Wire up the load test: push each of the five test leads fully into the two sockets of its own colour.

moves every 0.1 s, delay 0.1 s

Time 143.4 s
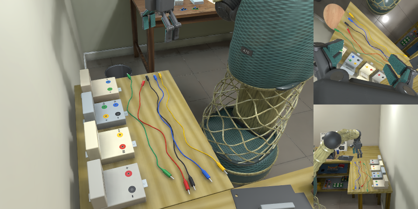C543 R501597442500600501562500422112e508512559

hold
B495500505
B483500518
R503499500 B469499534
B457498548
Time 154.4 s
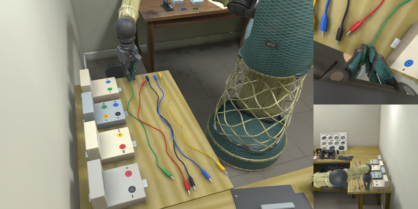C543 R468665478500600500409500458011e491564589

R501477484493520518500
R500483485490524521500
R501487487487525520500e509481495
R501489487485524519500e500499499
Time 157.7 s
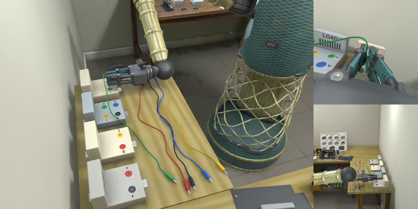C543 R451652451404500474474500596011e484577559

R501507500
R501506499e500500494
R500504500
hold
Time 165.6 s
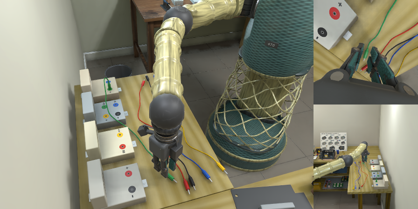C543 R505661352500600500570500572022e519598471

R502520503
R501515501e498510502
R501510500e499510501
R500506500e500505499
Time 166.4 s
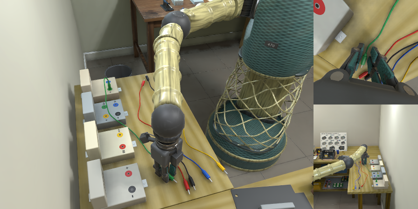C543 R506669353500600500569500572022e517604472

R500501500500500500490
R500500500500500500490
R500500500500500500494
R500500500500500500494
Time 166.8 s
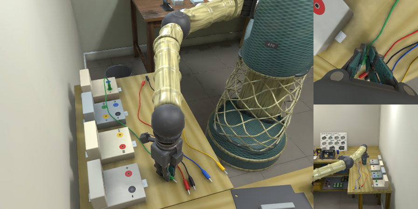C543 R505669353500600500570500572012e517604472

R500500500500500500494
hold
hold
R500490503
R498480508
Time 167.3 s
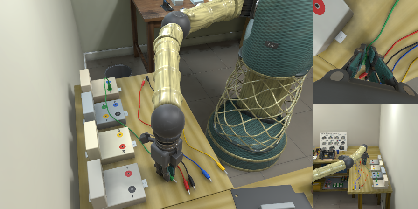C543 R505669353500600500570500572011e517604472

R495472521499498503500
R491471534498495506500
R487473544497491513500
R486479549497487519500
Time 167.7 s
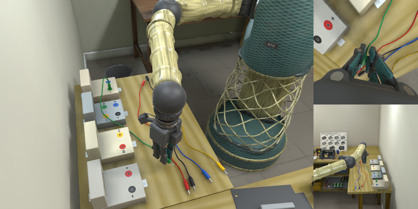C543 R502657364492600497565507575012e509595483

R487484549498484524500e473471551
R486487547500483527500e479475547
R485489546501484528500
R485491546502485529500
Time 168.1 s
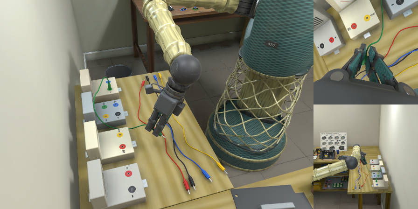C543 R496650385457590488538530588011e496582506

R485491547504486530500
R485491546506488530500
R483492545507489530500
R480492545508490530500
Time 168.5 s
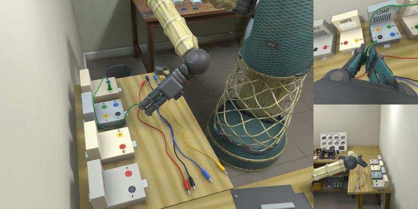C543 R489646406426564479503534594011e492572523

R476492542508492531500
R470491537509494531500
R461490526510496531500
R453489515509497529500
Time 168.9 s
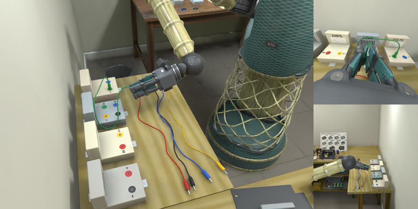C543 R477642423407527474478517596011e491566534

R448493501507499523500
R447497492505500516500
R458507490503500508500
R473514492
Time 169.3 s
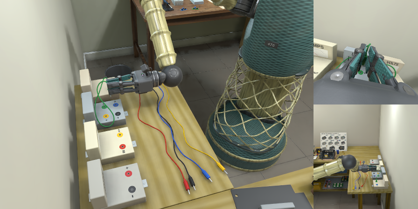C543 R455641424403501474474501597011e492566532

R486513495
R495509498
hold
R501501500
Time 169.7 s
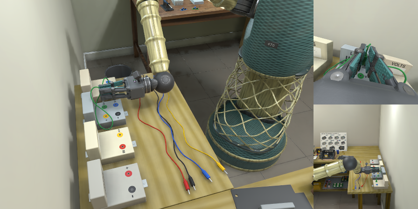C543 R450646422404500474474500596011e491570530

hold
hold
hold
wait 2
R500506502
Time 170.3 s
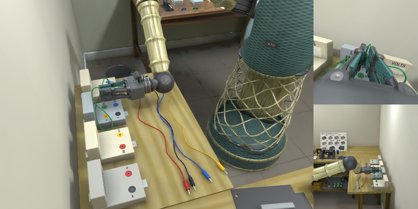C543 R450646422404501474474500596011e491570530

R499512503
R499514503500500501500
R500512502
R500509501
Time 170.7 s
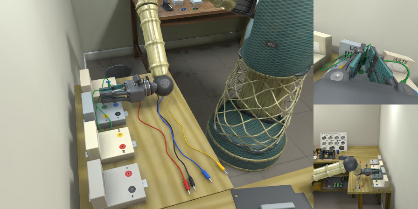C543 R449651423404500474474500596011e490572529

R500508500
R500507500
R500505500
R500504500
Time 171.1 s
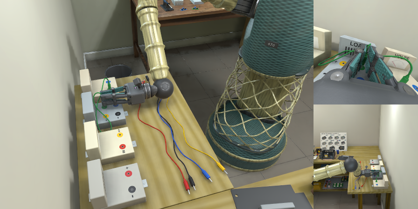C543 R449654424404500474474500596011e490575528

hold
hold
R500506500500500499500
R499509500500500498500
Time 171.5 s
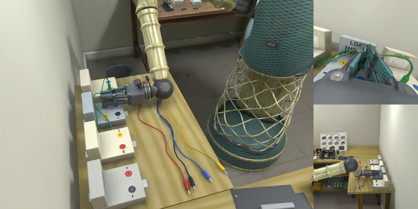C543 R449654424404499474474500596011e490575528

R499511499
R499512499501500498500
R499515499
R498517500501499497500
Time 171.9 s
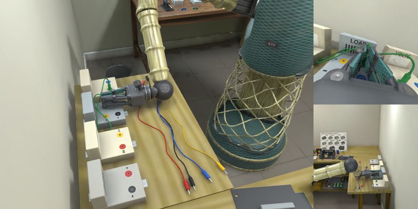C543 R449656424403500474474500597011e489576527

R498515500501499496500
hold
R499510500501500497500
R499506500500500499500
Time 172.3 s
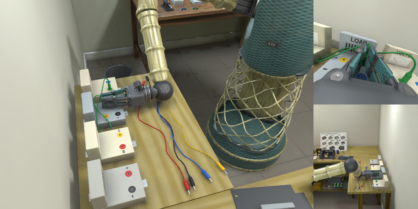C543 R449657424404500474474500596011e489577527

R500502500
R500499500500500500500
hold
hold
